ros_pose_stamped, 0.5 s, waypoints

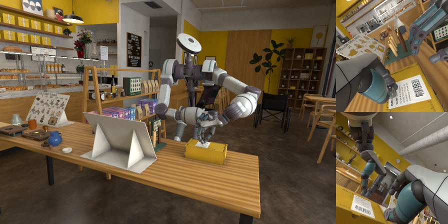R 659 266 149, 77 -20 -61, 59 -16 79, 38, tips 22 29 153, 30 87 154, 6 88 155. L 785 311 116, -3 -17 -98, -19 97 -17, 0, tips 20 -52 152, 30 -64 155, 6 -62 154. Base. Camera 1951 506 530, -92 -34 -21, -36 93 4
right_pose: {position: {x: 0.6594, y: 0.2659, z: 0.1492}, orientation: {x: 0.712, y: 0.547, z: 0.272, w: 0.347}}
right_gripper: {position: 0.0383}
right_thumb: {thumb_x: 0.0215, thumb_y: 0.0287, thumb_z: 0.1532}
right_index: {index_x: 0.0295, index_y: 0.0871, index_z: 0.1545}
right_middle: {middle_x: 0.0055, middle_y: 0.0876, middle_z: 0.1546}
left_pose: {position: {x: 0.7850, y: 0.3109, z: 0.1157}, orientation: {x: 0.092, y: -0.992, z: 0.085, w: 0.024}}
left_gripper: {position: 0.0000}
left_thumb: {thumb_x: 0.0201, thumb_y: -0.0517, thumb_z: 0.1522}
left_index: {index_x: 0.0300, index_y: -0.0639, index_z: 0.1552}
left_middle: {middle_x: 0.0056, middle_y: -0.0624, middle_z: 0.1538}
base: {forward: 0.0000, left: 0.0000, turn_left: 0.000}

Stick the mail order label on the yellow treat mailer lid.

right_pose: {position: {x: 0.6495, y: 0.1665, z: 0.2017}, orientation: {x: 0.713, y: 0.545, z: 0.270, w: 0.349}}
right_gripper: {position: 0.0786}
right_thumb: {thumb_x: 0.0214, thumb_y: 0.0068, thumb_z: 0.1532}
right_index: {index_x: 0.0296, index_y: 0.1085, index_z: 0.1545}
right_middle: {middle_x: 0.0055, middle_y: 0.1090, middle_z: 0.1547}
left_pose: {position: {x: 0.7623, y: 0.3108, z: 0.1001}, orientation: {x: 0.091, y: -0.992, z: 0.086, w: 0.025}}
left_thumb: {thumb_x: 0.0223, thumb_y: -0.0607, thumb_z: 0.1501}
left_index: {index_x: 0.0294, index_y: -0.0566, index_z: 0.1521}
left_middle: {middle_x: 0.0066, middle_y: -0.0606, middle_z: 0.1528}
base: {forward: -0.0002, left: -0.0001, turn_left: 0.000}
